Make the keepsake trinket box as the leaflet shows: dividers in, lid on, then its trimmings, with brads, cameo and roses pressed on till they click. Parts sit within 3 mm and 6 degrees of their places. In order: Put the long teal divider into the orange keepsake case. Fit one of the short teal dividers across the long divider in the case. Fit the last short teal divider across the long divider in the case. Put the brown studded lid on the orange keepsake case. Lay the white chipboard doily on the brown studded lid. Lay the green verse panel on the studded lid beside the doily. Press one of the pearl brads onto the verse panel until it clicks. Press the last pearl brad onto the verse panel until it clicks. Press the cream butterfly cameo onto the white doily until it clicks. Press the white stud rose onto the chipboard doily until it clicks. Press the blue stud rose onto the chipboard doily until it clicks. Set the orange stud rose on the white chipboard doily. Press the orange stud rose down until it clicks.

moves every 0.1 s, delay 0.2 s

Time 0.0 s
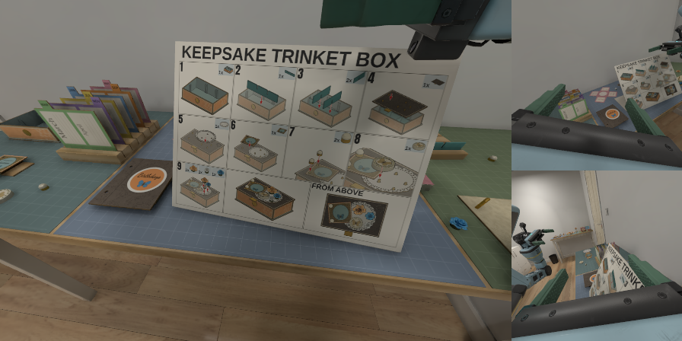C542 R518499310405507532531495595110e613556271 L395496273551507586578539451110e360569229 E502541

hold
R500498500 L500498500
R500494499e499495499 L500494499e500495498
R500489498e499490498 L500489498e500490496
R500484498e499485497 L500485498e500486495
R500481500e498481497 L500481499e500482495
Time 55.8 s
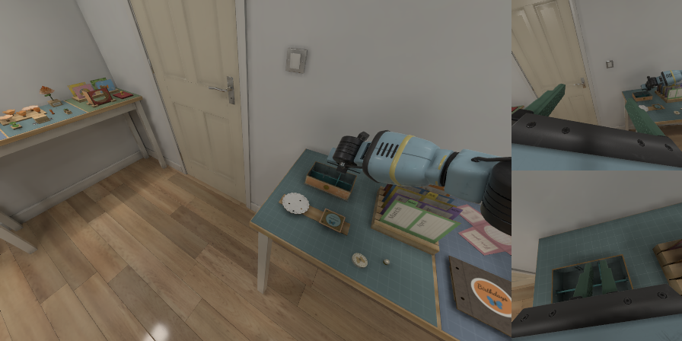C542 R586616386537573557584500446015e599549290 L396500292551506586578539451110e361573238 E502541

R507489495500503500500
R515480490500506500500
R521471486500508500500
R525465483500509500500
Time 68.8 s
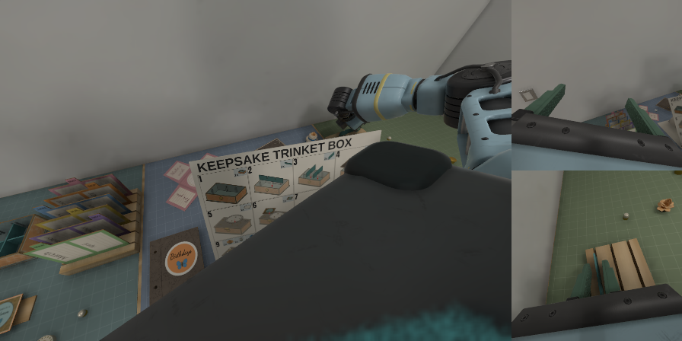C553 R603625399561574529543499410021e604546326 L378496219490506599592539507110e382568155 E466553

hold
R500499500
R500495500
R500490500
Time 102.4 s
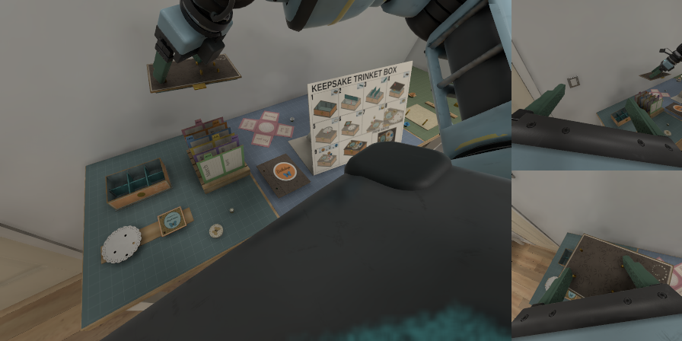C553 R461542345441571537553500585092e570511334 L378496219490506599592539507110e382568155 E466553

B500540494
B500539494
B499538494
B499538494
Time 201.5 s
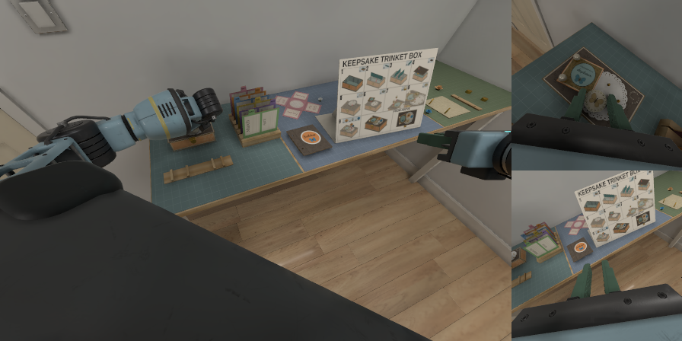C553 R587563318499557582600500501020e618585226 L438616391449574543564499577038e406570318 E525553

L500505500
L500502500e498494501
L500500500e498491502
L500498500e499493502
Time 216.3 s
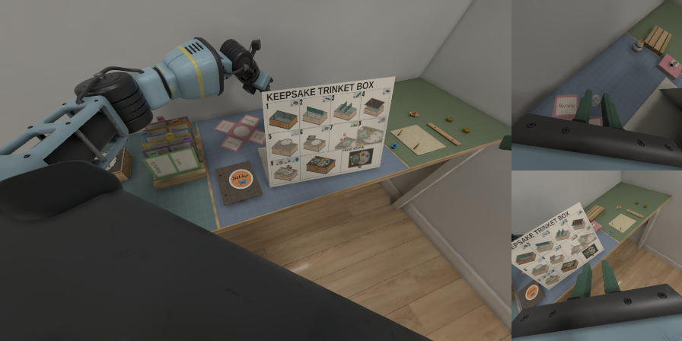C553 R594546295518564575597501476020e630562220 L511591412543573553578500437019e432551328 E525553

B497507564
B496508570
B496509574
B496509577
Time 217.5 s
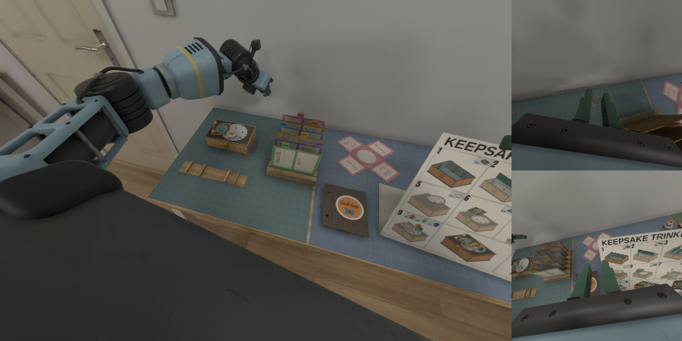C553 R594546295519564574597500475020e631562220 L511592412543573553578499437019e433551328 E525553

L501500500 B498504533
B499503523
B500502512
hold
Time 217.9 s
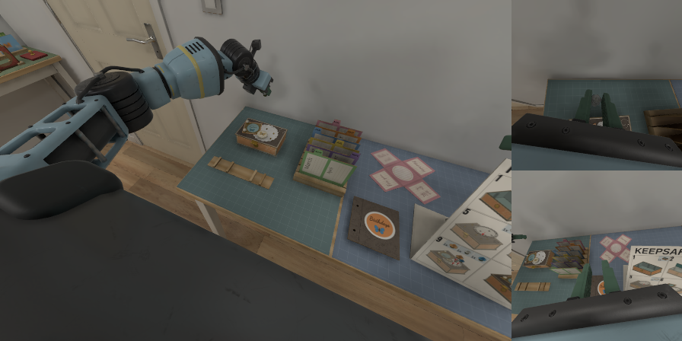C553 R594546295519564575597500475020e631562220 L511591412542574553578500438019e433551328 E525553

hold
R501500500
hold
hold
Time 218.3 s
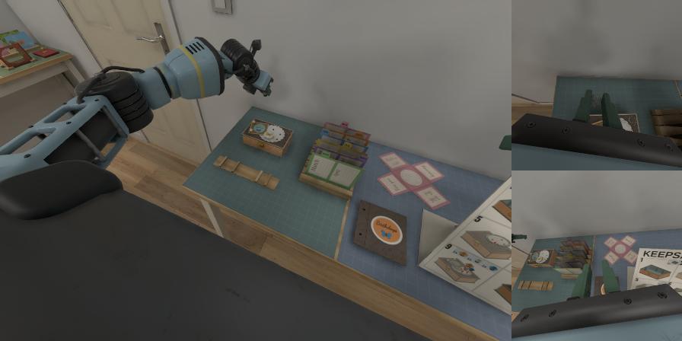C553 R594546295519564575597501475020e630562220 L511592412542574553578500438019e433551328 E525553

hold
hold
L502500493500504500500
L503500486500509500500
L503500480500513500500
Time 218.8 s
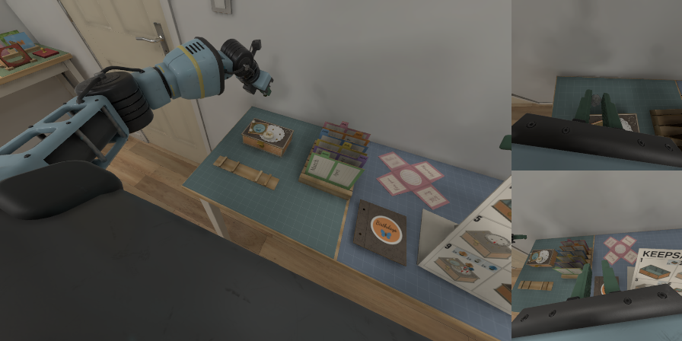C553 R594546295518564575597501476020e630562220 L511592412542574553578500438019e433551328 E525553

L505501476500516500500
L505502473500517500500
L505504472499518499500
L506509472499518500500
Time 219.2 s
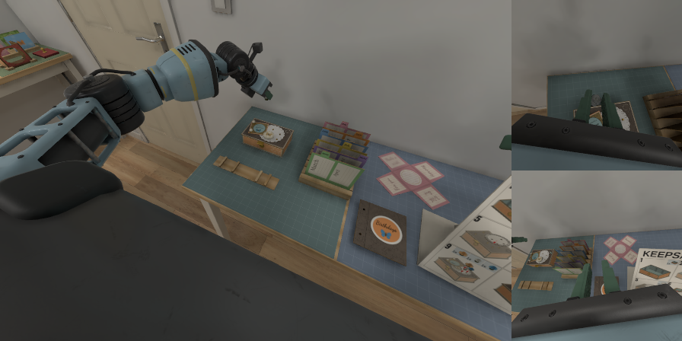C553 R594546295518564575597501476020e630562220 L513592404551574545566501425019e427552327 E525553

L508515472500518500500
L510521472500518500500
L511525473499518500500
L512526474499517500500
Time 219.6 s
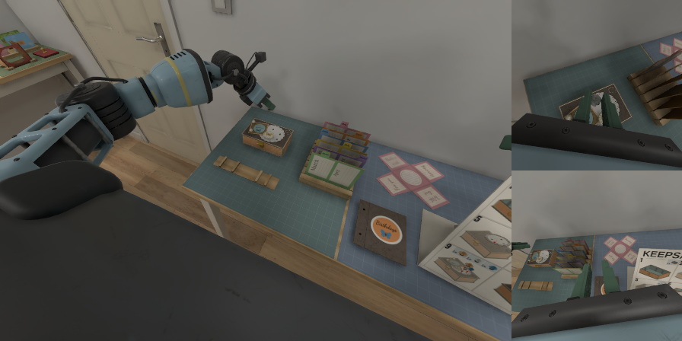C553 R594546295518564575597501476020e630562220 L515595392561573530543500410019e422556326 E525553

L513526475500516500500
L511522478500514500500
L509517483500511500500
L505509491500507500500
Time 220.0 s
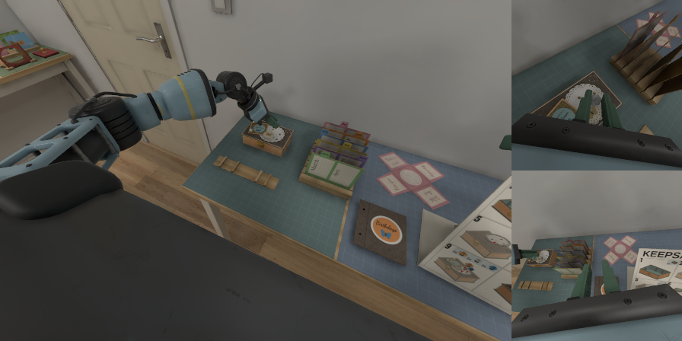C553 R594546295518564575597501475020e630562220 L521606380567574513519500402019e423562325 E525553

hold
hold
hold
L499503500
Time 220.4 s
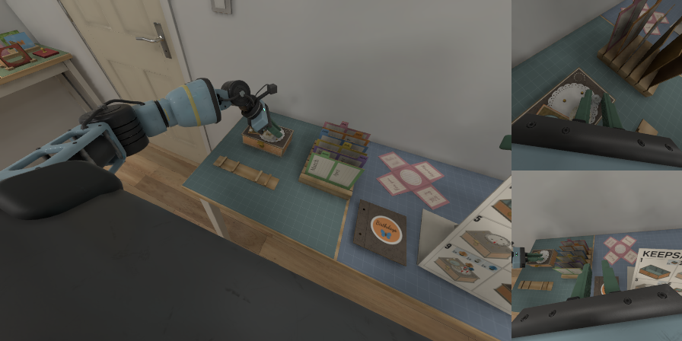C553 R594546295518564575597501476020e630562220 L523611376568573505507500400019e425565324 E525553

L500506501500499499500
L500507501
L500506500
hold
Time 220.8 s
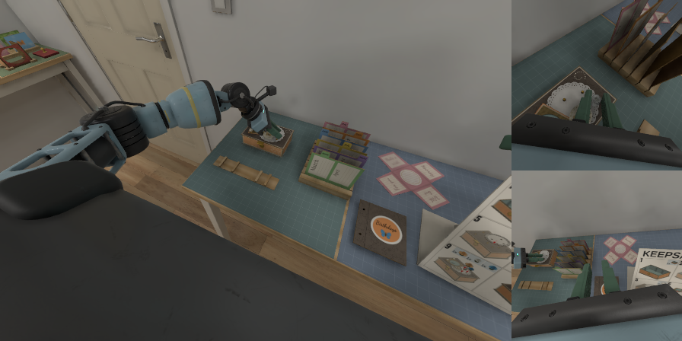C553 R594546295518564575597501476020e630562220 L523613376568573505508500400019e425566324 E525553

hold
hold
L500501501
L500502501
L501503500
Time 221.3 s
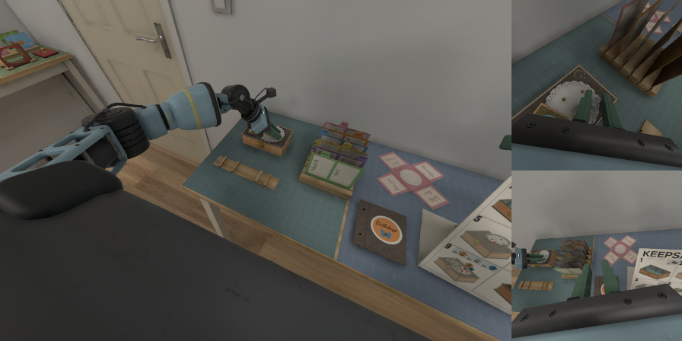C553 R594546295518564575597501476020e630562220 L523614376568573506508500400019e425567324 E525553

L501504500
L500506500
L500508500
L500511500
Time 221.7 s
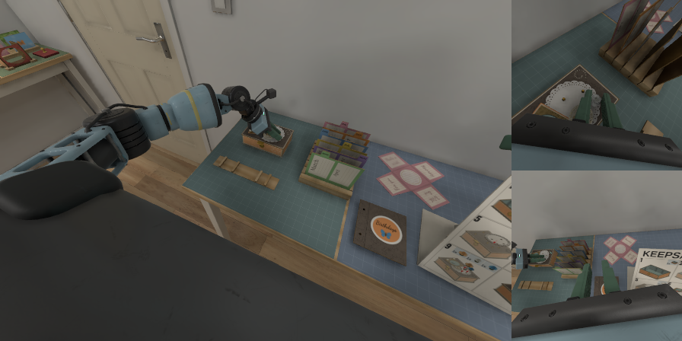C553 R594546295518564575597501476020e630562220 L523615376568573506508500400019e426567324 E525553

L501512500
L501515500
L501519500
L501521500
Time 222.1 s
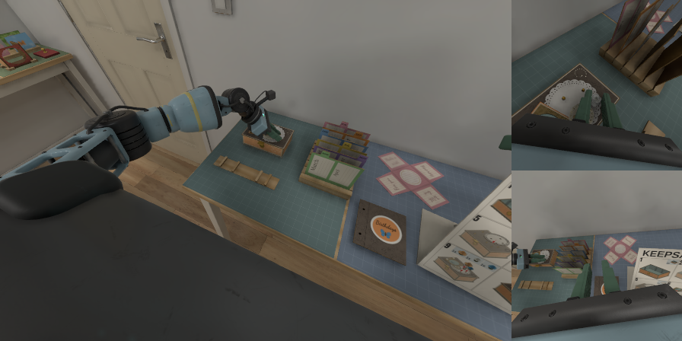C553 R594546295518564575597501476020e631562221 L523616377569572506509500400019e426568324 E525553

L501523500
hold
hold
hold
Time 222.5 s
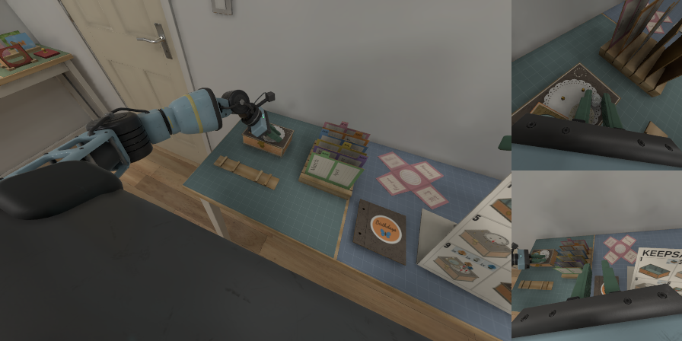C553 R594546295518564575597501476020e631562221 L524617377570571506508500400019e427569324 E525553

L500516500
L500514500
L500511500
L500508499
L500504499
L500501499
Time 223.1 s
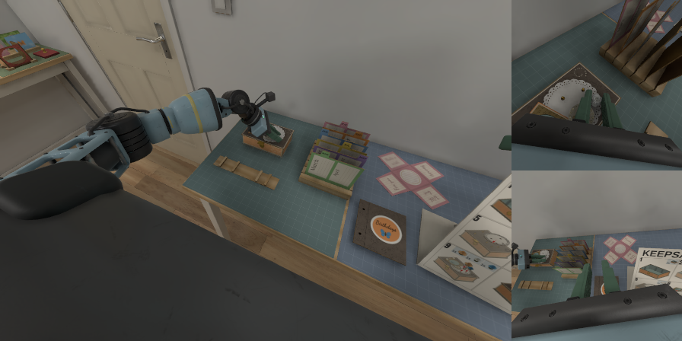C553 R594546295518564575597501476020e631562220 L523617377570571506508500400019e426569324 E525553

L499499500
L499497500
L500497500
hold
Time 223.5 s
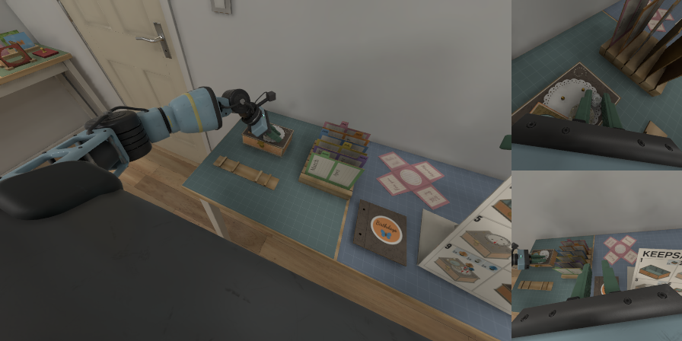C553 R594546295518564575597501476020e630562220 L523617376569573506508500400019e426568323 E525553

hold
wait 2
L500501500
hold
L500502500
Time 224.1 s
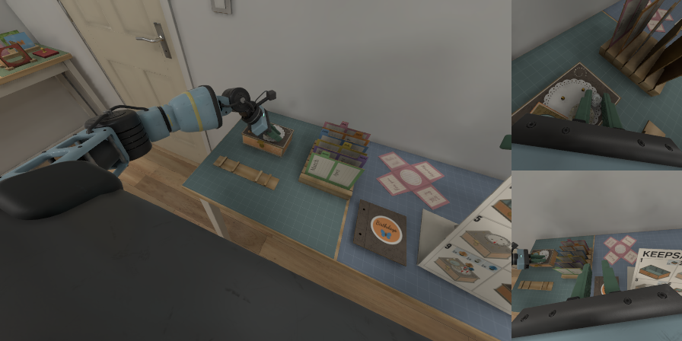C553 R594546295518564575597501476020e630562220 L523616376568573505508500400019e426568324 E525553

L500502500
hold
hold
L500501499500501500510
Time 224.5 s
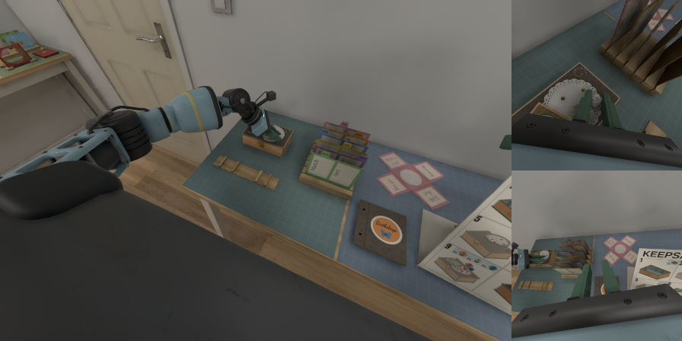C553 R594546295518564575597501476020e630562220 L523617376568573506508500400019e426568324 E525553

L500501499500501500508
L500501500500500500500
hold
L500499500
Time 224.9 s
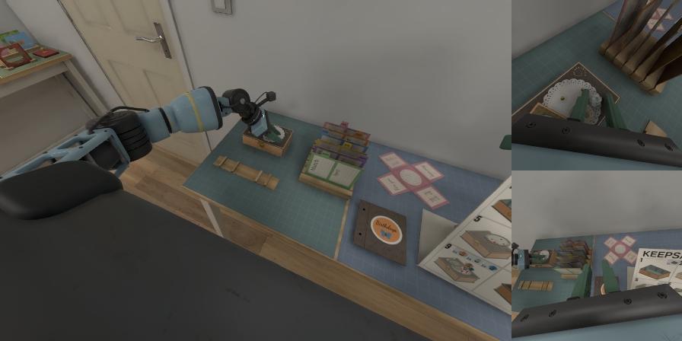C553 R594546295518564575597501476020e630562220 L523617376569573505508500400027e426569324 E525553

L499494500
L498488500
L496482500
L494479500
L493478499
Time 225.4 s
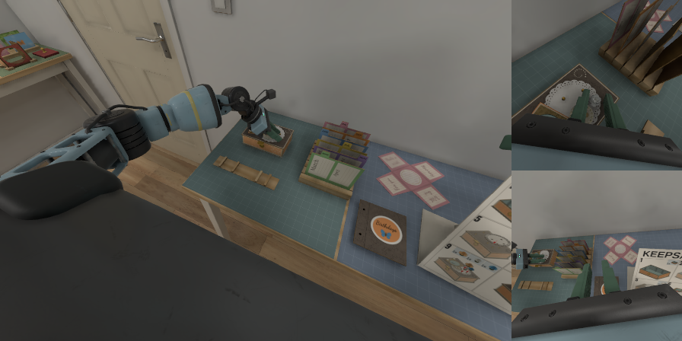C553 R594546295518564575597501476020e630562220 L523614376569573505508500400027e426567324 E525553

L493481499
L495490500
L498497500
hold
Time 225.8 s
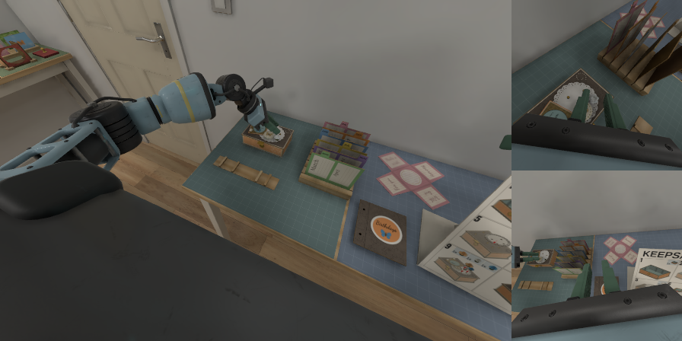C553 R594546295518564575597501476020e630562220 L520605376569573506508500400027e422563324 E525553

hold
L500500500 E498500
E484500
E457500
E423500
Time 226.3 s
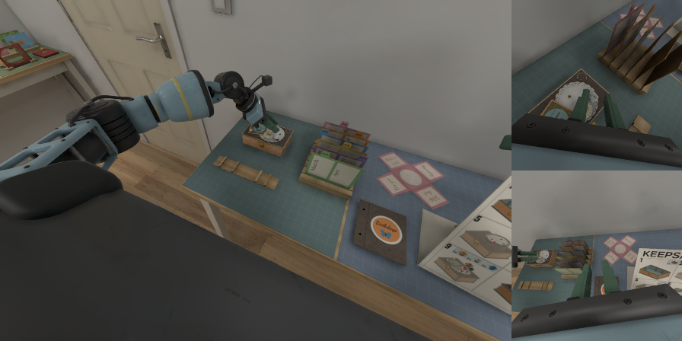C553 R594546295518564575597501476020e630562220 L519604376569573505508500400027e421563324 E524553

E391500
E369500
E360500
E366500
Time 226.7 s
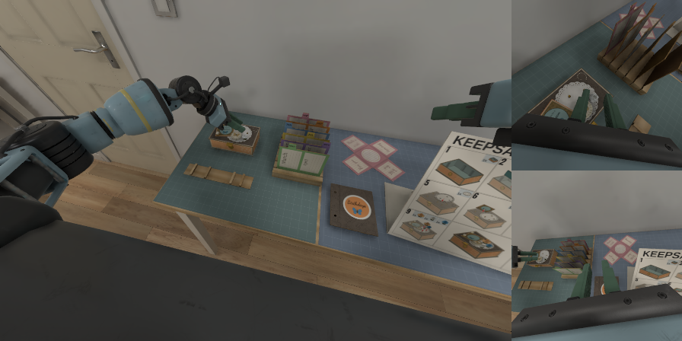C553 R573546318498564577600501502020e628562255 L480604376565573524534500406027e399563300 E509553

E384500
E414500
E449500
hold
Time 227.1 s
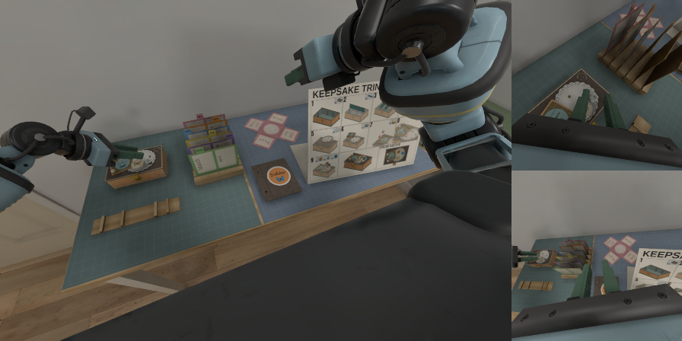C553 R513546343456564563582501557020e593562321 L403604340541573555580500440027e377563232 E476553

hold
hold
hold
hold
